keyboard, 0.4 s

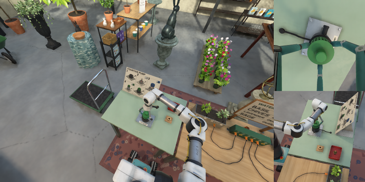R 94 1001 455, 0 100 0, -64 0 -77, 64, tips 0 -35 198, 36 21 199, -33 21 199. Base. Camera 1106, 0 80 59, 100 0 0

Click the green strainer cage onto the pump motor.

> d1 f14 s1 x15
